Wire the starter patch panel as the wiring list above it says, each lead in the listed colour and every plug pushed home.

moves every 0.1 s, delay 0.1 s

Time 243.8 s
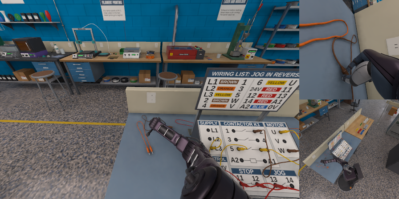C536 R512666391543587523452500588003t513528604i513549605m506537556r491535549l482534545e548613310 E457535

R499504499509500484500t501505499
R499504499508500483500
R499504498508500484500
R499503499506500490500
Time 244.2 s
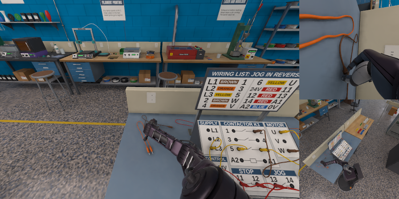C536 R512666391561572533453500588003t513528605i513549606m506537557r491535550l482534545e542615309 E457535

hold
hold
hold
R504487497500500502500t502510497i501491497l501499501
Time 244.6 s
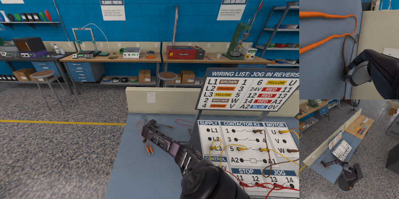C536 R512666391565567536452500588003t513528605i513549606m506537557r491535550l482534545e540617308 E457535

R508472494500500506500t503517494i503484493l501500500
R513461491500500512500t503521492i504480491m500500498r500500498l500500499e542485499
R516459488500500517500
R519458486500499519500m500500498l500500498
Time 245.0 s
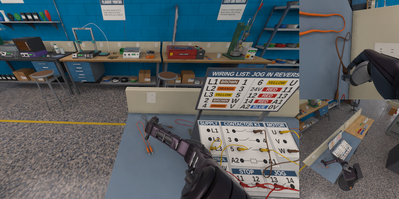C536 R516656388557574535452495588002t514529604i513548605m506537556r491535549l482534545e549614307 E457535

R520458484500499520500m500500498r500501498l500501498
R521458484500499520500t502520492
R521460484500500520500
R521461484500500520500
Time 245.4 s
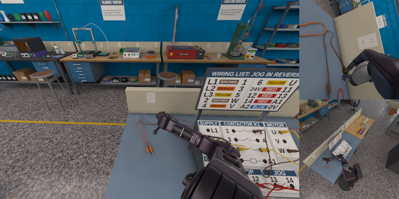C536 R523639382534587536454482587001t514529604i513548605m506537554r491536547l481535543e569604304 E457535

R521462483500499519500
R522462483500499519500
R523463482500499519500
R525464482500499519500
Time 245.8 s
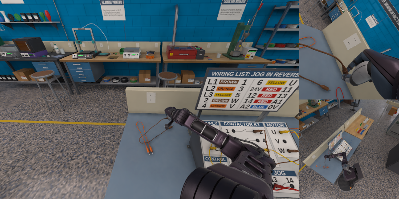C536 R531624375508593535460471587001t514529604i513548605m506537553r491536547l481535543e584596294 E457535

R526466482500500519500
R527468481500500519500
R528470479500499519500
R529473478500499519500e507505462
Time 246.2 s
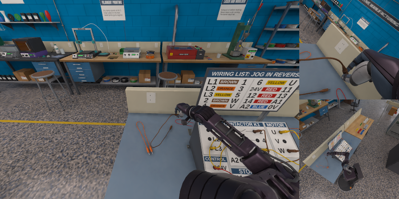C536 R541611368482592535468461586001t514529604i513548605m506537553r491536547l481535543e592595279 E457535

R531477477500499520500e500512463
R533482475500500520500e493520466
R533487474500499519500e490521469
R533493473500499519500e488520472
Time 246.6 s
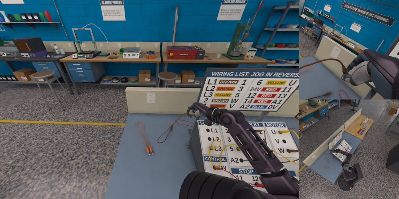C536 R554602358458584535479454586001t514529604i513548605m506537553r491536547l481535543e593599264 E457535

R534499473500499520500
R535505473500499520500
R535509475500498520500t501520492i504480491m500501499
R534516478500498519500e489512491
